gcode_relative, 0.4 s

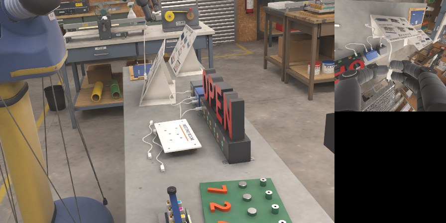R 621 -221 475, 39 53 -75, 11 78 61, 3, tips 0 -15 159, 15 8 160, -15 12 160. Base. Camera 496 -1861 673, 8 93 -37, 99 -12 -8

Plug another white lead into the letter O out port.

G91 G1 X-30.6 Y12.2 Z-68.7 A2.9 B10.4 C-10.3 S0.0
